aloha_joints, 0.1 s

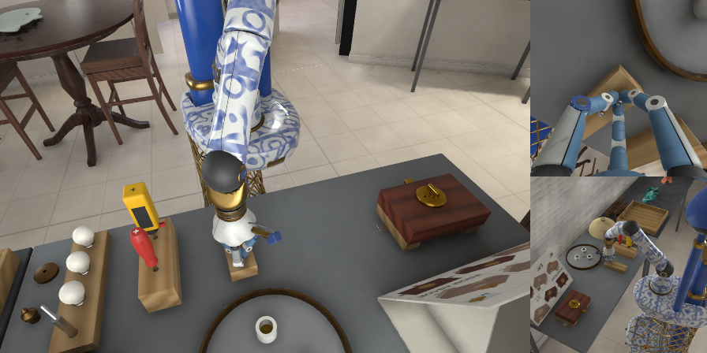R joints 2 39 -29 106 27 43 38, 473 -187 49, 0 0 -100, 9 -100 -1, 0, tips 0 -7 145, 7 4 145, -6 3 145. Torso joints 517. Base. Camera 868 -291 649, -67 30 -68, 46 89 -5
[0.031, 0.679, -0.513, 1.850, 0.477, 0.744, 0.671, 0.00, 0.000, -0.007, 0.145, 0.007, 0.004, 0.145, -0.006, 0.003, 0.145, 0.517, 0.000, 0.000, 0.000]

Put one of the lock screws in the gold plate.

[0.031, 0.679, -0.513, 1.850, 0.477, 0.743, 0.671, 0.00, 0.000, 0.001, 0.141, -0.004, -0.002, 0.137, 0.005, -0.003, 0.138, 0.517, 0.000, 0.000, 0.000]
